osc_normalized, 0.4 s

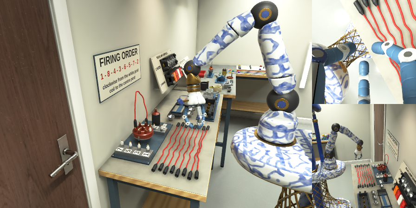R 384 74 193, -17 27 -95, 44 -84 -32, 29, tips 0 -23 146, 19 11 146, -20 12 146. Base. Camera 271 894 623, 32 -87 -37, -94 -34 -3

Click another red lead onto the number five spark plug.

[-0.006, 0.041, 0.020, 0.036, 0.008, 0.016, 0.59, 0.000, 0.000, 0.000, 0.000, 0.000, 0.000, 0.000, 0.000, 0.000, 0.000, 0.000, 0.000]
